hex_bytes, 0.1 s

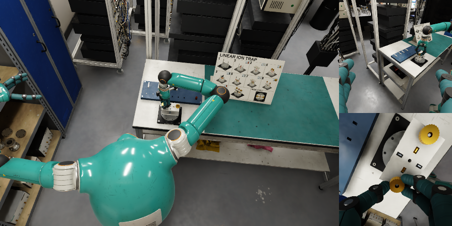R 24 1151 839, 0 100 0, 47 0 -88, 16, tips 0 -17 145, 12 17 146, -12 16 146. L -562 820 666, 71 34 61, 66 -2 -75, 126, tips 0 75 145, 12 -74 147, -12 -74 147. Base. Camera 1272, 4 83 56, 100 -5 0

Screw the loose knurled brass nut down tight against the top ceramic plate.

7FD8078057F37EAA9EFD4800800800800800800800800800800800800800800800000800800800800800800800800800800800800
